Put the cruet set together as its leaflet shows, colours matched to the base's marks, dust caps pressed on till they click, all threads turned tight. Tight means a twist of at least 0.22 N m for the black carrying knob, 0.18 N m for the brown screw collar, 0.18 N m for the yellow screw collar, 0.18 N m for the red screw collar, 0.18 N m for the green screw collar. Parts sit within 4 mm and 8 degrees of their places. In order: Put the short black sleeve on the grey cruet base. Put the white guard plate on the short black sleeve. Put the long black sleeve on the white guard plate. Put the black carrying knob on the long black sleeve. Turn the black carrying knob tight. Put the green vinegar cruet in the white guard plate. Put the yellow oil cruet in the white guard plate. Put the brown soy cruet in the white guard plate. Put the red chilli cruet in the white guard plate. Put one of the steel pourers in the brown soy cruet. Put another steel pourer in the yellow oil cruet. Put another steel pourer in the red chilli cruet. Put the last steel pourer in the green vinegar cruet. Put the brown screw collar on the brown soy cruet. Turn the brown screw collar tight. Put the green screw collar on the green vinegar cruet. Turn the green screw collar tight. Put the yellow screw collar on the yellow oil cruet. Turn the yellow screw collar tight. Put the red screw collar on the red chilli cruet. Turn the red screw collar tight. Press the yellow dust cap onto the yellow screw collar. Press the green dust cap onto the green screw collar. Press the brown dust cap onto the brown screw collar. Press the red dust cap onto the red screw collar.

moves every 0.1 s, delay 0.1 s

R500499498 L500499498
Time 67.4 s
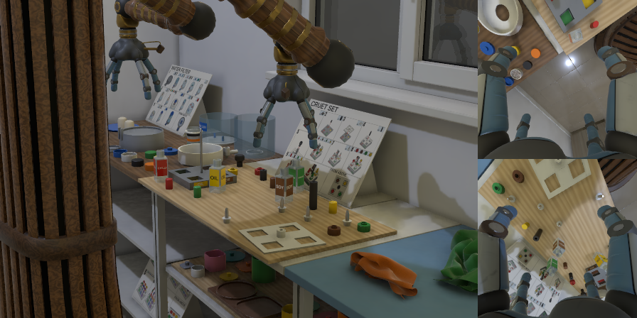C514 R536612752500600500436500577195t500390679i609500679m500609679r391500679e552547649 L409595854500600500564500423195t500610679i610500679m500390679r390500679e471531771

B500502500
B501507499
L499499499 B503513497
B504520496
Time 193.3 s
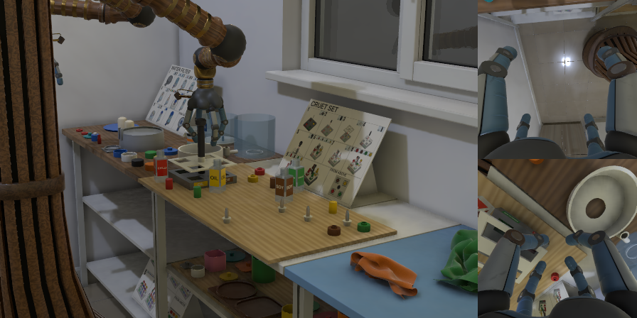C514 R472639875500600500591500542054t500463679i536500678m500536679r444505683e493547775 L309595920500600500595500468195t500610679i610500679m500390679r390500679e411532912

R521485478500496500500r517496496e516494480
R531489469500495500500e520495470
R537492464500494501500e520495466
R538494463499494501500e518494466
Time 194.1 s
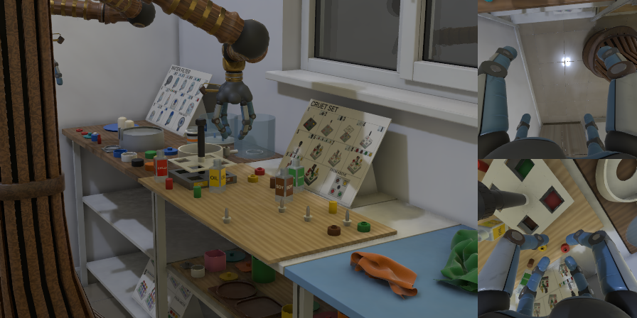C514 R497631851500600501584499555054t500463679i537500678m500536679r463500679e509542748 L308595920500600500595500468195t500610679i610500679m500390679r390500679e411532912

R538497463500494500500e510492468
R538497463500494500500e509492469
R538496463499495500500e507492470
R537496463499495500500e506491472
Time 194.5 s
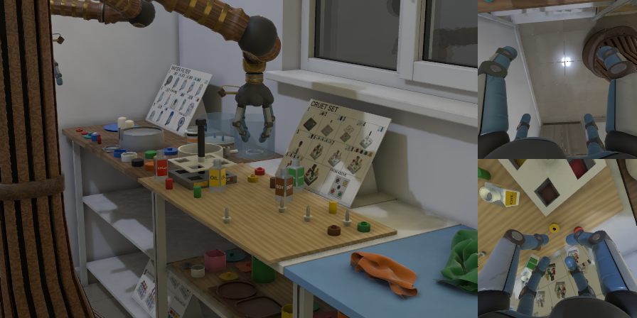C514 R516630833500600501578499563054t500463679i537500678m500536679r463500679e513539731 L308595920500600500595500468195t500610679i610500679m500390679r390500679e411532913

R537497463499494500500e504492472
R538498463500494500500e504491473
R538499463500495500500e503491475
R536500463500495500500e501494477
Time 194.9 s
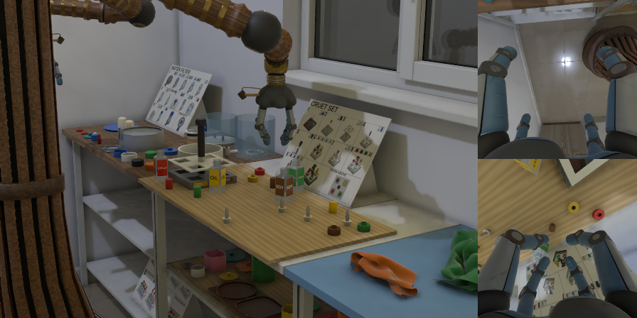C514 R531629819500600500572500569054t500463679i537500678m500536679r463500679e515535717 L308595920500600500595500468195t500610679i610500679m500390679r390500679e411532913

R532504467500495500500e500496483
R526508474499496500500e499499490
R514511485e499502498
R504512495500499499500
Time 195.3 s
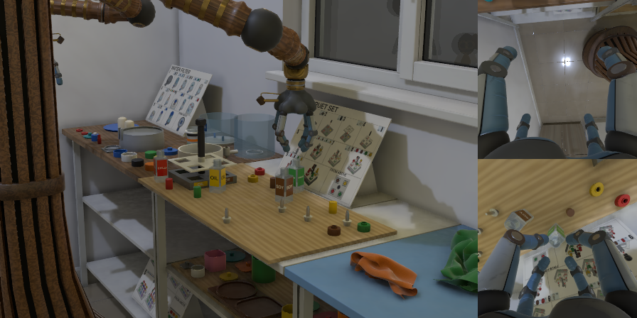C514 R546631804499600500567500574054t500463679i537500678m500536679r463500679e515533708 L308595920500600500595500468195t500610679i610500679m500390679r390500679e411532913

R500508499
R499503500
hold
R499500499
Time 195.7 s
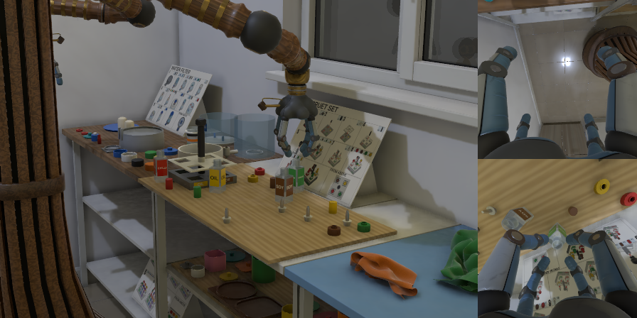C514 R547635804500600500566500575054t500463679i537500678m500536679r463500679e515534708 L308595920500600500595500468195t500610679i610500679m500390679r390500679e411532913

hold
hold
R499505499
R499512499
R499521499
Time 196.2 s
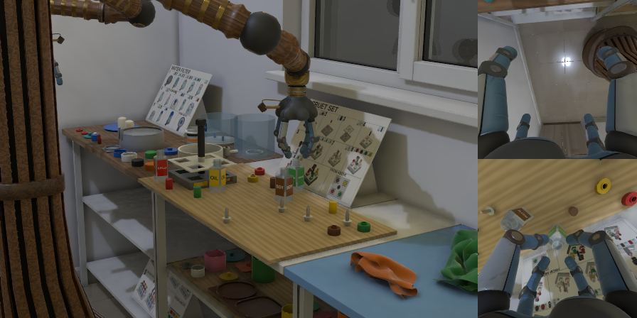C514 R547637804500600500566500575054t500463679i537500678m500536679r463500679e515535709 L308595920500600500595500468195t500610679i610500679m500390679r390500679e411532913

R500525498
R500521498
R500514499500499500500e498504508
R499507499
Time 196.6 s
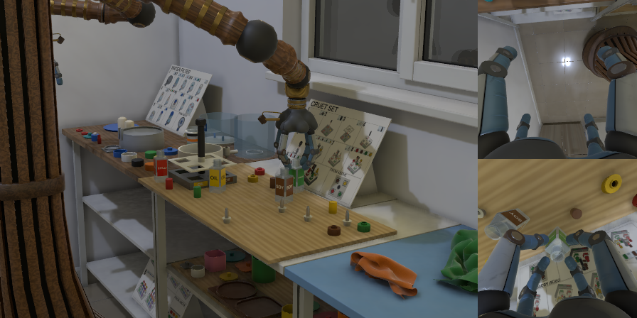C514 R547645804500600500566500575054t500463679i537500678m500536679r463500679e512540711 L308595920500600500595500468195t500610679i610500679m500390679r390500679e411532913

R499502499
hold
hold
Rt500502500i498500500m500498500r503500500
Rt500508500i492500500m500495500r508500500
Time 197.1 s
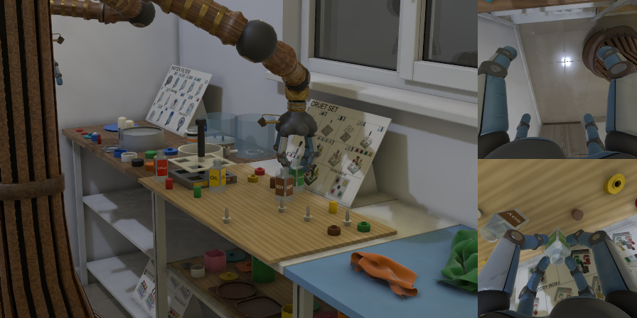C514 R547648804500600500566500575054t500463679i537500678m500536679r463500679e512540712 L308595920500600500595500468195t500610679i610500679m500390679r390500679e411532913

Rt500507500i491500500r505500500
Ri496500500m500495500r505500500
Rt500503500i496500500m500495500r505500500
Rt500501500i499500500m500499500r502500500
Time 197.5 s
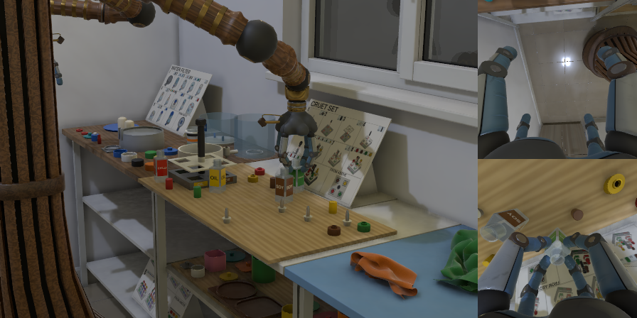C514 R547648804500600500566500575042t500470679i530500679m500531679r469500679e512540712 L308595920500600500595500468195t500610679i610500679m500390679r390500679e411532913

Rt500506498i490500496m500491496r509500496
Rt500512494i482500491m500483491r517500491
Rt500515492i477500488m500478488r522500488
Rt500509495i485500493m500486493r515500493
R500497499
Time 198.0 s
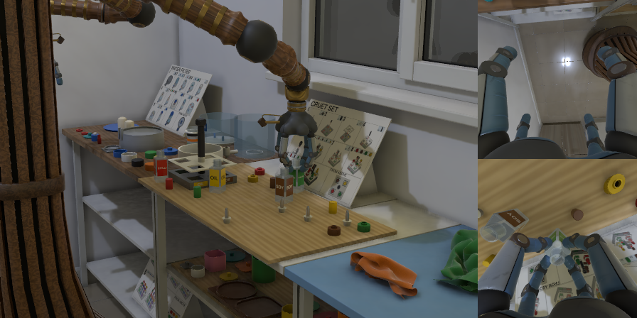C514 R547648804500600500566500575037t500472678i528500678m500529678r471500678e512540712 L308595920500600500595500468195t500610679i610500679m500390679r390500679e411532913

R499490499t500510495i483500492m500484493r516499492
R498482499500501500500t500512494i481500490m500482491r519500490
R494472501500502500500t500514493i479500489m500480490r521500489
R487463503500502500500e507485495
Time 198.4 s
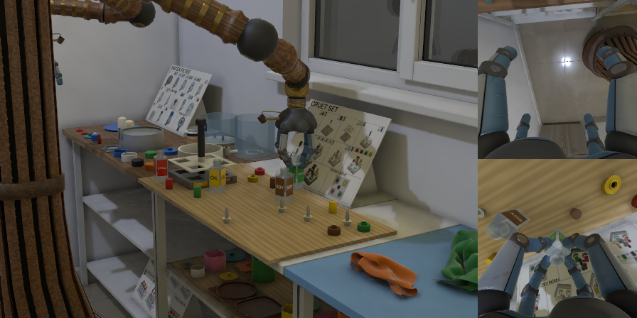C514 R547644804500600500566500575037t500472678i527500678m500528678r471500678e513539711 L308595920500600500595500468195t500610679i610500679m500390679r390500679e411532913

R478460507500503500500e507484496
R470460511500504500500e506487500
R463463514500504501500e504491504
R460467514500503501500e504493507
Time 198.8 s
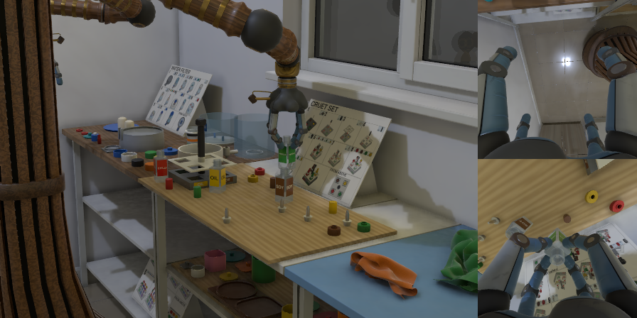C514 R538627807501600500570499572036t500473678i527500678m500528678r472500678e515532707 L308595920500600500595500468195t500610679i610500679m500390679r390500679e411532913

R457471515500503501500e504494511
R456472516500503501500
R455473517500503501500
R455474516499504501500
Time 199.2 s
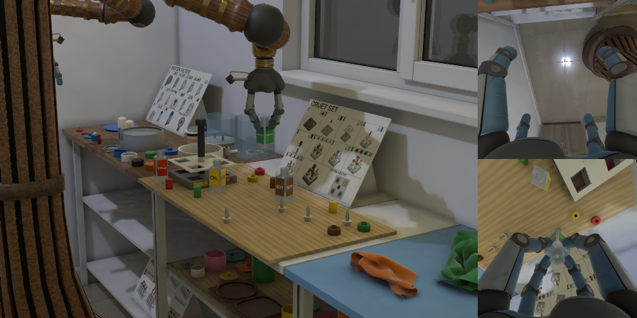C514 R520614814501600501573499568036t500473678i527500678m500528678r472500678e517530710 L308595920500600500595500468195t500610679i610500679m500390679r390500679e411532913

R455474516499504500500e503497523
R455475516500503500500e502497526
R456475516500503501500e501498526
R456474516500503501500e501497529
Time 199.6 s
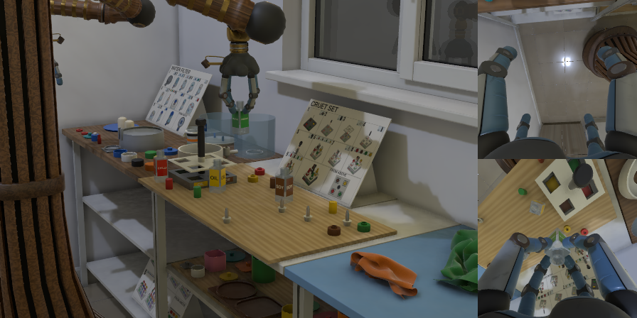C514 R500602822501600500577499564036t500473678i527500678m500528678r472500678e518529719 L308595920500600500595500468195t500610679i610500679m500390679r390500679e411532912

R455474515500503501500e500497532
R455475515500504501500e498498534
R456478516500504500500e496499537
R456481516500503500500e495499537
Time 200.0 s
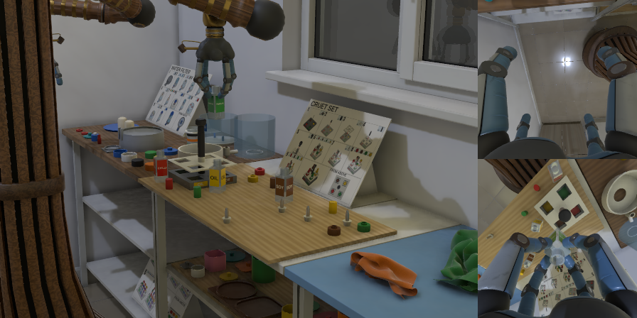C514 R482593829500600500580500560036t500473678i527500678m500528678r472500678e518527733 L308595920500600500595500468195t500610679i610500679m500390679r390500679e411532912

R459488514500502501500e493501534
R463497512500502501500e492504529
R470507510501502500500
R476515507501502500500
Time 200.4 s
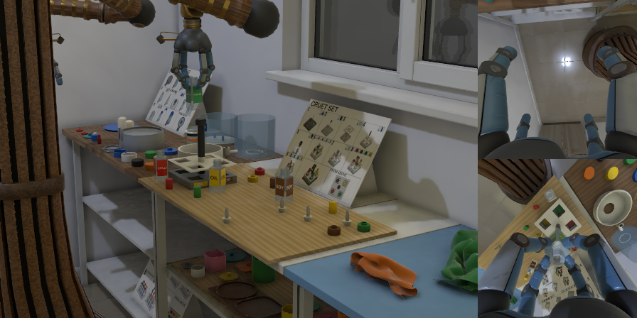C514 R462586837500600499583500556036t500473678i527500678m500528678r472500678e515528748 L308595920500600500595500468195t500610679i610500679m500390679r390500679e411532912

R482526505500502501500
R487535503500503501500
R493542501501503500500i478500488m499481490e491520499
R497547499501503500500e492519495
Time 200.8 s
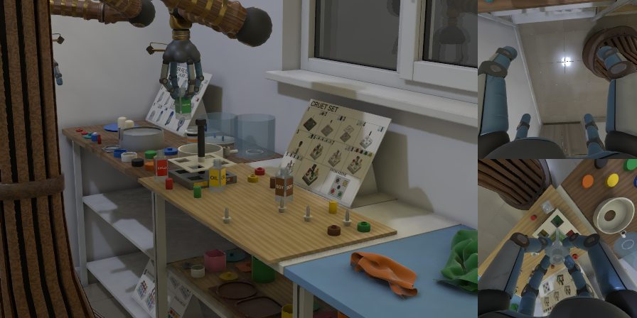C514 R454598840500600499585501553036t500473678i527500678m500528678r472500678e510535753 L308595920500600500595500468195t500610679i610500679m500390679r390500679e411532912

R499550498e490522493
R500549498501501500500e490521494
R500540498e492516495
R500527498
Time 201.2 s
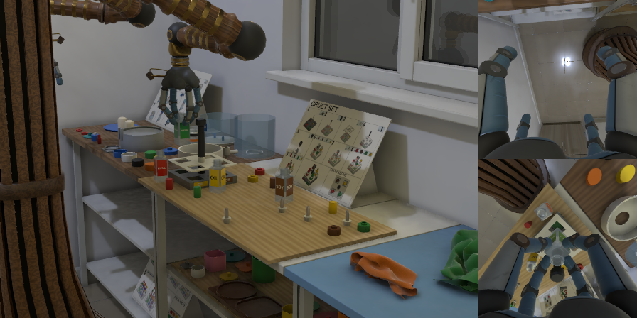C514 R453620840500600499587500550036t500473678i527500678m500528677r472500678e506544751 L308595920500600500595500468195t500610679i610500679m500390679r390500679e411532912

R500515498
R500506498
hold
hold
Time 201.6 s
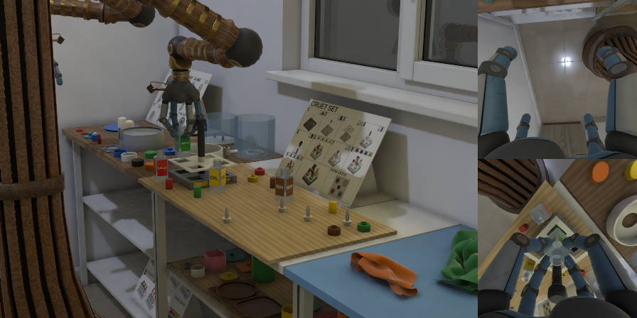C514 R453628840500600500587500550036t500473678i527500678m500528677r472500678e504548750 L308595920500600500595500468195t500610679i610500679m500390679r390500679e411532912

R499499499
hold
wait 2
R500499498
hold
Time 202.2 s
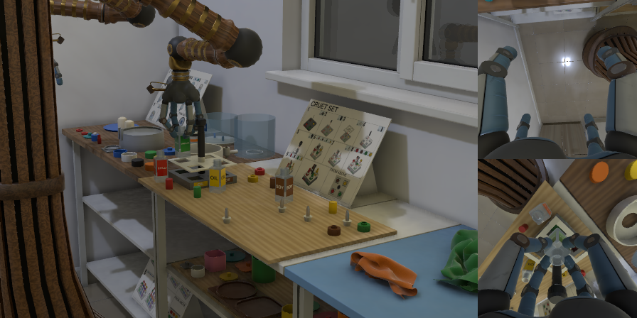C514 R453628840500600500587500550036t500473678i527500678m500528677r472500678e504548750 L308595920500600500595500468195t500610679i610500679m500390679r390500679e411532912

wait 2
R499500498
R499502498
R499504498500499500500
R499504498
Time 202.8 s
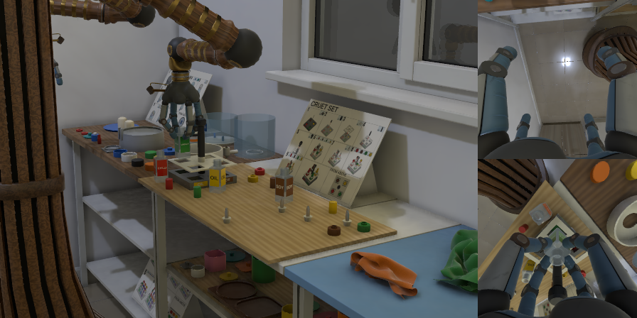C514 R453629840500600500587500550036t500473678i527500678m500528677r472500678e504548749 L308595920500600500595500468195t500610679i610500679m500390679r390500679e411532912

R499504498500499500500
R499504498
R499504498
R500503499
